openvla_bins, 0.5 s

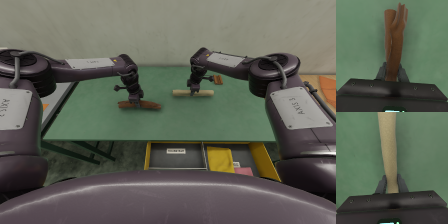R 162 -137 772, 0 41 91, 0 91 -41, 28. L -187 -51 719, 0 55 84, 3 -84 55, 27. Base. Head 0 56. Camera 1494, 0 -55 -83

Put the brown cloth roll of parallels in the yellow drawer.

128 126 111 128 128 128 42 131 125 114 128 128 128 41 128 128 128 128 128
